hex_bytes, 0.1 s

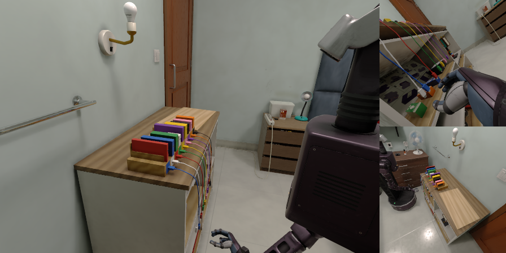R 117 715 614, -95 14 27, 27 0 96, 26, tips 12 20 104, 20 59 105, 5 59 105, -8 34 55, -18 32 50. Base. Camera 1214, 1 34 94, 100 -3 0

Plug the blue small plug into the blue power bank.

84C85A8837FE80E7F4AAA800800800800800800800800800800800800800800800800800800
